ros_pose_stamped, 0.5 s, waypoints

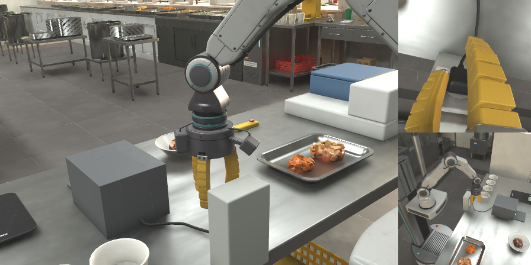R 432 220 121, 0 0 -100, 52 -86 0, 48. Camera -113 642 513, 76 -55 -35, -60 -80 -5
pose: {position: {x: 0.4320, y: 0.2202, z: 0.1210}, orientation: {x: 0.964, y: 0.268, z: -0.001, w: 0.001}}
gripper: {position: 0.0478}

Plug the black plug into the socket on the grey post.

pose: {position: {x: 0.4539, y: 0.2210, z: 0.2041}, orientation: {x: 0.965, y: 0.256, z: 0.057, w: -0.015}}
gripper: {position: 0.0719}
